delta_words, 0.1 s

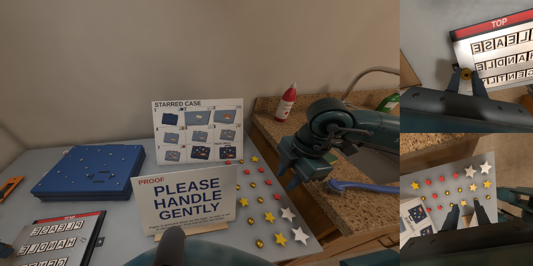R 244 354 230, 0 100 0, 15 0 -99, 35. L -535 485 99, 1 100 1, 95 -1 -31, 25. Base. Camera 548, 0 62 78, 100 0 0

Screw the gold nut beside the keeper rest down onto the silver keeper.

L down 1 close 24 B500500500
